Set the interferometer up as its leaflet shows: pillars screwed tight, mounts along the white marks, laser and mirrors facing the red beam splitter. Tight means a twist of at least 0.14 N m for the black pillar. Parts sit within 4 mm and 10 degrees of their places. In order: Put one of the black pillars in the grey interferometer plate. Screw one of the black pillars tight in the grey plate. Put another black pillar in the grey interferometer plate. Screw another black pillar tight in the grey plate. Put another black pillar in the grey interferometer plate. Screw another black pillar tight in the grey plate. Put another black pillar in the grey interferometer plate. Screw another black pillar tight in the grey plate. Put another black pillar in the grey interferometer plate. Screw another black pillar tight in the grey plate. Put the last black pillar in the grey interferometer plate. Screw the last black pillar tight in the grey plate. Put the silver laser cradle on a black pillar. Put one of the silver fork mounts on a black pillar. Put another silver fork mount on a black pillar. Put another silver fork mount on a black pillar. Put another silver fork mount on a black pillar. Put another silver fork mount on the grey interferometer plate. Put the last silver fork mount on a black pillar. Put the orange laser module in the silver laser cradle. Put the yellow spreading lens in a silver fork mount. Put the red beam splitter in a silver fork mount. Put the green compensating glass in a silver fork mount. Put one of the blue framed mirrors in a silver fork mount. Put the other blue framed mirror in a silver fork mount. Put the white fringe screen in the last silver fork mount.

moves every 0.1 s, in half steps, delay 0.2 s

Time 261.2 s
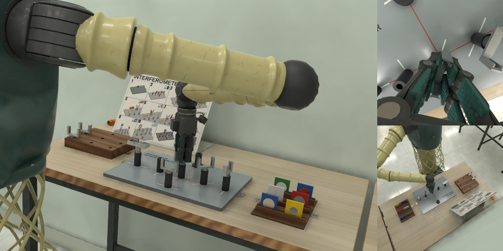C516 R507626595501600499531499405014e563540494

hold
R500494500
R500480500
R498464501
R496448501
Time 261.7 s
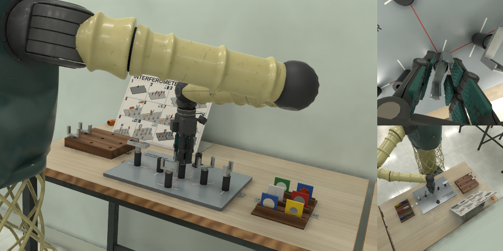C516 R507626595501600500531499405026e563539494

R491442505498502501500
R467452520498506501500e498490530
R437466537500512500510e490504563
R416484549500516500500e483510589
R402496558500520500500e476512606
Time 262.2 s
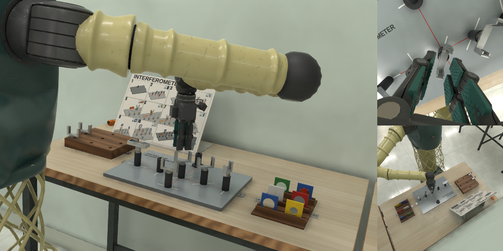C516 R502613598500600500528500404026e563535500

R394502561500522500500e467518616
R392504562500522500500e462522613
R393506563500522500500e454522614
R391506564500522500500e445522615
R391506564502522499500e443522607
